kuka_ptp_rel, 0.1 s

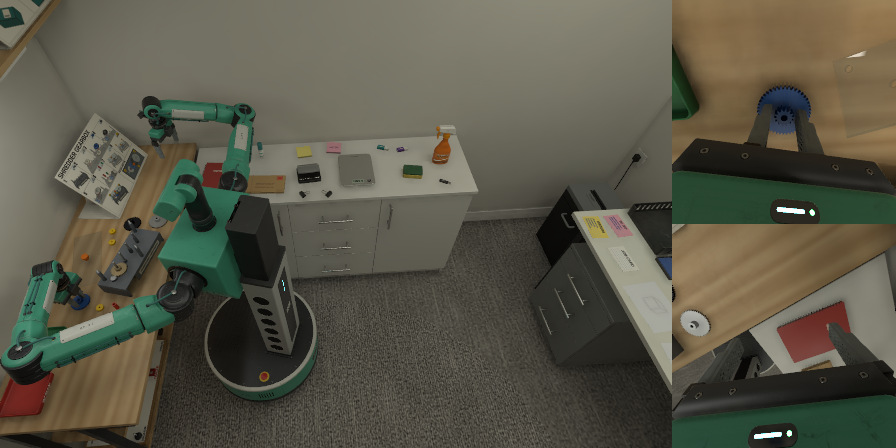R joints 114 79 -90 111 -77 111 -142, 457 -462 214, 0 0 -100, -8 -100 0, 110. L joints 104 46 -111 107 96 -77 59, 565 227 20, 0 0 -100, 0 -100 0, 30. Torso joints 518. Base. Camera -552 720 1406, 13 -60 -79, -98 -20 0

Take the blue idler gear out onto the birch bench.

L: PTP_REL {A1 0.82, A2 0.29, A3 0.64, A4 0.12, A5 0.82, A6 -1.09, A7 -0.22}
